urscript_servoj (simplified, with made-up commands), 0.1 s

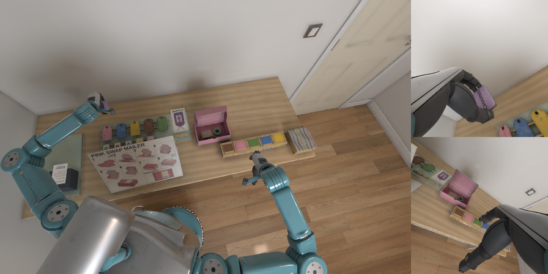R joints 65 71 -45 119 76 -83 29, 437 -320 343, -10 -2 -99, 97 24 -10, 96, tips 15 -13 123, 21 101 126, 4 106 125. L joints 70 72 -62 107 36 -81 74, 528 474 320, 19 15 -97, -75 -62 -24, 55, tips 15 -11 124, 21 -81 125, 4 -81 125. Torso joints 407. Base. Camera 165 -171 1151, 40 11 -91, 31 -95 2
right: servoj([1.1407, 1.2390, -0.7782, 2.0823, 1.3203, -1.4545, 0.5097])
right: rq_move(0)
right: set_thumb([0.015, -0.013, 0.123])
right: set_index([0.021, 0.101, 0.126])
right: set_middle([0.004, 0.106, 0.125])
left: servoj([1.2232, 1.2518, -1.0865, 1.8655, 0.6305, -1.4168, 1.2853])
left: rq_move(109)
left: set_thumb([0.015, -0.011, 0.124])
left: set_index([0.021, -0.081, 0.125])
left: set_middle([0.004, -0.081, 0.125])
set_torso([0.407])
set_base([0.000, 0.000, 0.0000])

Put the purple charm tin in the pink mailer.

right: servoj([1.1373, 1.2456, -0.7780, 2.0857, 1.3234, -1.4540, 0.5085])
right: set_index([0.021, 0.106, 0.124])
right: set_middle([0.004, 0.107, 0.125])
left: servoj([1.2257, 1.1778, -1.0803, 1.9438, 0.6079, -1.4510, 1.2745])
left: rq_move(148)
left: set_thumb([0.016, -0.027, 0.123])
left: set_index([0.021, -0.070, 0.124])
left: set_middle([0.004, -0.075, 0.124])
